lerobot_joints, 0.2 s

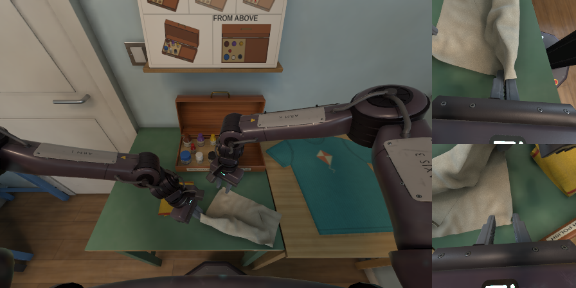R joints 96 18 -115 96 -64 12 22, 426 -27 856, -13 8 -99, 56 83 0, 29. L joints 93 43 -126 119 -35 5 51, 327 51 828, -16 -47 -87, -95 32 0, 2. Torso joints 725. Base. Head 0 48. Camera 135 1 1434, 67 0 -75, 0 -100 0
{"right_j1.pos": 96.5, "right_j2.pos": 17.6, "right_j3.pos": -114.8, "right_j4.pos": 95.9, "right_j5.pos": -63.5, "right_j6.pos": 11.9, "right_j7.pos": 22.0, "right_grip.pos": 27, "left_j1.pos": 93.3, "left_j2.pos": 43.1, "left_j3.pos": -126.4, "left_j4.pos": 119.4, "left_j5.pos": -34.6, "left_j6.pos": 4.6, "left_j7.pos": 50.7, "left_grip.pos": 2, "t1.pos": 724.7, "forward.pos": 0.0, "left.pos": 0.0, "turn_left.pos": 0.0, "pan.pos": 0.0, "tilt.pos": 48.0}

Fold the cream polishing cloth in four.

{"right_j1.pos": 96.5, "right_j2.pos": 17.7, "right_j3.pos": -114.8, "right_j4.pos": 96.1, "right_j5.pos": -63.4, "right_j6.pos": 11.7, "right_j7.pos": 22.2, "right_grip.pos": 27, "left_j1.pos": 93.3, "left_j2.pos": 43.1, "left_j3.pos": -126.4, "left_j4.pos": 119.4, "left_j5.pos": -34.6, "left_j6.pos": 4.6, "left_j7.pos": 50.7, "left_grip.pos": 0, "t1.pos": 724.7, "forward.pos": 0.0, "left.pos": -0.1, "turn_left.pos": 0.0, "pan.pos": 0.0, "tilt.pos": 48.0}
